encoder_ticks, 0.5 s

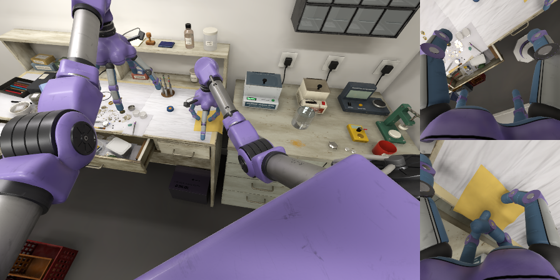R joints 39 8 68 58 -137 85, 685 -332 18, 0 0 -100, 81 -59 0, 92, tips 0 -138 164, 47 0 178, 0 -26 114, -11 0 178. L joints 78 -23 32 52 -144 143, 737 -32 272, 0 0 -100, -43 -90 0, 195, tips 0 110 179, 110 0 179, 0 -110 179, -110 0 179. Camera 87 -35 674, 56 -29 -78, -46 -89 0
2488,2136,2825,2709,492,3013,92,0,-138,164,47,0,178,0,-26,114,-11,0,178,2935,1781,2413,2641,407,3675,195,0,110,179,110,0,179,0,-110,179,-110,0,179

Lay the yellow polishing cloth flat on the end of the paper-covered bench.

2568,2066,2693,2584,586,2973,92,0,-137,163,49,0,179,0,-25,113,-12,0,179,2936,1781,2411,2641,409,3673,195,0,110,179,110,0,179,0,-110,179,-110,0,179
